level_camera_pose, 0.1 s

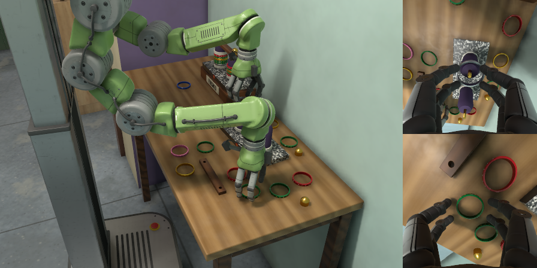R 130 791 855, 0 100 0, 42 0 91, 66, tips 19 -41 146, 18 41 146, -18 41 146, -18 -41 147. L 134 672 1155, 0 100 0, 87 0 50, 35, tips 19 25 145, 18 -26 145, -18 -26 146, -18 27 146. Base. Camera 1617, -1 58 82, 100 2 0
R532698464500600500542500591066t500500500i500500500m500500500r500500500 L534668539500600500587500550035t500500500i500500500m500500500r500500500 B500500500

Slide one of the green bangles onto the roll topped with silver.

R532698464500600500542500591064t500503500i500497500m500497500r500503500 L533670539500600500587500550021t500490497i500518495m500517495r500481494
